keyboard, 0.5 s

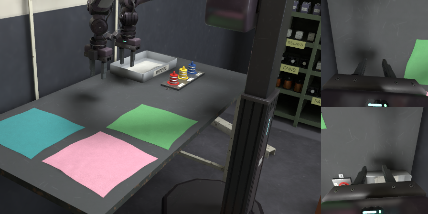R -113 561 1650, 0 100 0, -87 0 49, 46. L -220 559 1465, 0 100 0, 87 0 -49, 46. Base. Camera 671, 3 43 90, 100 -8 0

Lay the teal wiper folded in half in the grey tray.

B 0 124 0.1
